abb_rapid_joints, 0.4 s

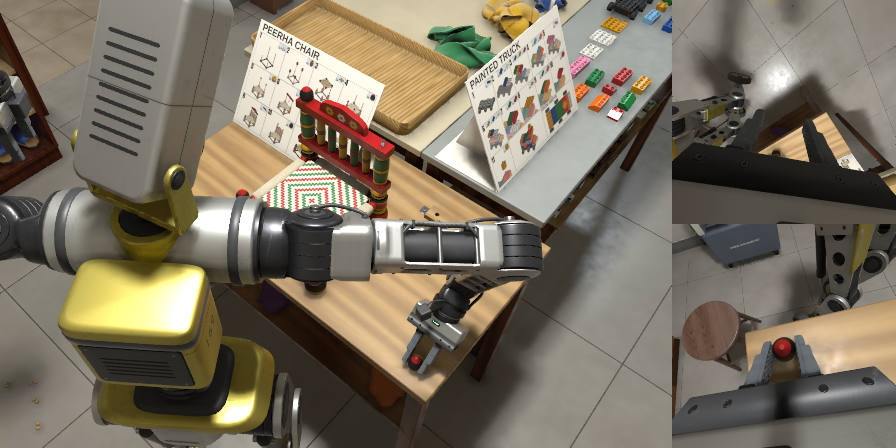R joints 56 83 -122 91 117 -57 -156, 104 -417 748, -50 39 -77, 61 79 0, 30. L joints 130 83 -117 115 -80 99 -54, 350 379 1079, 0 0 -100, 100 6 0, 54. Torso joints 455. Base. Camera -456 -288 1899, 62 4 -78, 7 -100 0
T_ROB_R: MoveAbsJ [56.2,82.9,-121.7,91.2,116.6,-57.3,-155.7], vmax, fine, tool0;
T_ROB_R: g_MoveTo 30.3;
T_ROB_L: MoveAbsJ [129.9,82.7,-117.0,115.4,-80.2,99.0,-54.5], vmax, fine, tool0;
T_ROB_L: g_MoveTo 54.1;
Set_torso [455.5];
Set_base [0.0,0.0,0.0];

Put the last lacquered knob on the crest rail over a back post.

T_ROB_R: MoveAbsJ [63.6,96.0,-112.4,103.7,111.7,-71.7,-144.9], vmax, fine, tool0;
T_ROB_R: g_MoveTo 21.7;
